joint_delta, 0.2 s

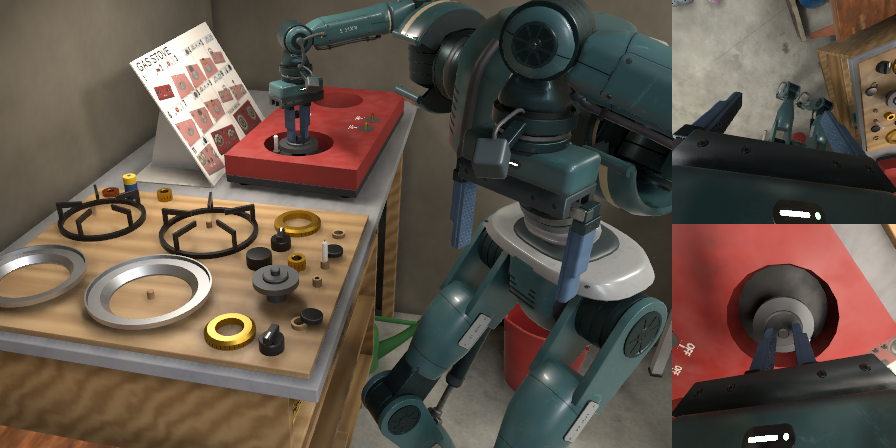R joints 84 128 -91 120 -90 83 -110, 169 -548 96, 0 0 -100, 98 20 0, 24. L joints 118 70 -87 127 -64 107 -107, 315 272 269, 0 0 -100, 22 -98 0, 110. Torso joints 348. Base. Camera 699 643 586, -41 -78 -48, -89 46 0

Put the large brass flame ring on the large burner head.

R496498539515518529518500
